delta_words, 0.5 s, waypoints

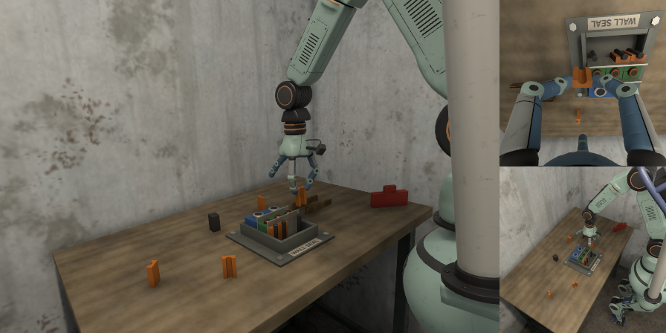R 118 263 811, 2 100 -1, -100 1 -10, 90, tips 0 -24 147, 19 12 148, -97 56 127. Base. Camera 397, -1 24 97, 100 6 0

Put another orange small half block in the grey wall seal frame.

R left 15 near 25 ccw 8 close 15t500506498i495494498m500499500
